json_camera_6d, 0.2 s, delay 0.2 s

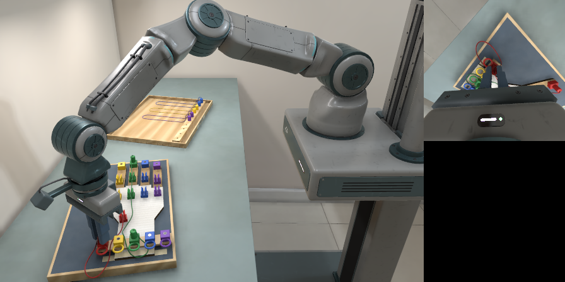R -226 191 687, 0 87 49, -81 -29 51, 11. Base. Camera 569, -1 -87 -49
{"arm": {"position": [-0.226, 0.191, 0.687], "rotation": [-0.589, 0.397, -0.704, -0.808, -0.294, 0.510], "gripper": 0.011}, "base": [0.000, 0.000, 0.000]}

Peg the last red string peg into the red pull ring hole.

{"arm": {"position": [-0.226, 0.196, 0.690], "rotation": [-0.588, 0.399, -0.704, -0.809, -0.291, 0.511], "gripper": 0.000}, "base": [0.000, 0.000, 0.000]}
